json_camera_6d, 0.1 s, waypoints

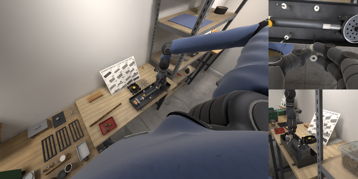R 245 -47 881, 5 63 78, 80 -50 35, 3, tips 0 -14 176, 15 8 176, -15 15 178. Base. Head -24 55. Camera 1725, 0 -57 -82
{"arm": {"position": [0.245, -0.047, 0.881], "rotation": [-0.604, -0.599, 0.525, 0.795, -0.497, 0.347], "gripper": 0.003, "thumb": [0.000, -0.014, 0.176], "index": [0.015, 0.008, 0.176], "middle": [-0.015, 0.015, 0.178]}, "base": [0.000, 0.000, 0.000], "head": [-0.417, 0.957]}

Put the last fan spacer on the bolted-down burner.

{"arm": {"position": [0.249, -0.037, 0.896], "rotation": [-0.605, -0.595, 0.529, 0.794, -0.501, 0.343], "gripper": 0.000, "thumb": [0.000, -0.009, 0.173], "index": [0.015, 0.009, 0.176], "middle": [-0.015, 0.005, 0.175]}, "base": [0.000, 0.000, -0.001], "head": [-0.430, 0.949]}
